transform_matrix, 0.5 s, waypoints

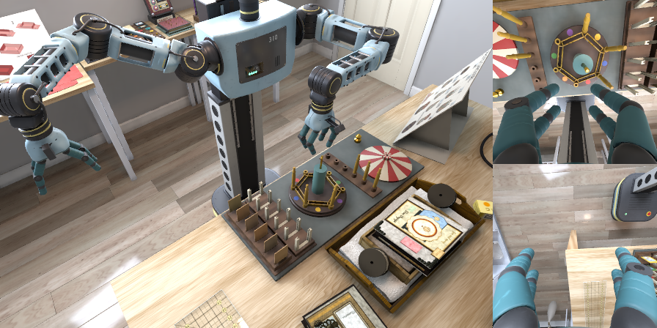R 215 -671 326, 0 0 -100, 0 100 0, 112, tips 19 -66 131, 19 66 131, -19 66 131, -19 -66 131. L 410 -8 200, 0 -1 -100, -6 -100 1, 43, tips 19 30 131, 19 -30 131, -19 -30 131, -19 30 131. Base. Camera 932 -556 870, -62 34 -71, 54 84 -7
right matrix: -1.000 0.000 -0.002 0.215 0.000 1.000 0.003 -0.671 0.002 0.003 -1.000 0.326; gripper: 0.112; thumb: 0.019 -0.066 0.131; index: 0.019 0.066 0.131; middle: -0.019 0.066 0.131; ring: -0.019 -0.066 0.131
left matrix: 0.998 -0.055 0.005 0.410 -0.055 -0.998 -0.006 -0.008 0.005 0.005 -1.000 0.200; gripper: 0.043; thumb: 0.019 0.030 0.131; index: 0.019 -0.030 0.131; middle: -0.019 -0.030 0.131; ring: -0.019 0.030 0.131
base: 0.000 0.000 0.000

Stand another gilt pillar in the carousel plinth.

right matrix: -1.000 0.000 -0.001 0.215 0.000 1.000 0.001 -0.671 0.001 0.001 -1.000 0.326
left matrix: 0.998 -0.055 0.000 0.455 -0.055 -0.998 0.002 0.128 0.000 -0.002 -1.000 0.146; gripper: 0.044
